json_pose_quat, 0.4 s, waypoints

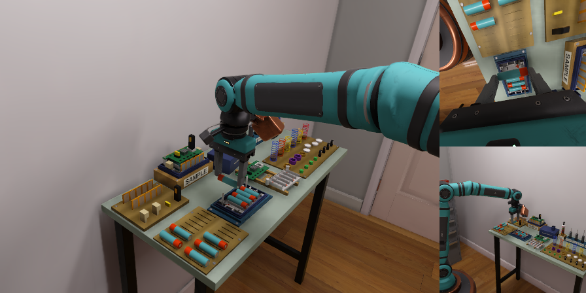R 688 -128 904, 0 1 -100, 99 15 0, 63. Camera 201 407 1348, 63 -64 -45, -69 -72 6
{"arm": {"position": [0.688, -0.128, 0.904], "rotation": [0.001, -0.652, -0.758, -0.004], "gripper": 0.063}}

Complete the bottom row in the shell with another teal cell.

{"arm": {"position": [0.686, -0.153, 0.834], "rotation": [0.000, -0.653, -0.758, -0.002], "gripper": 0.060}}
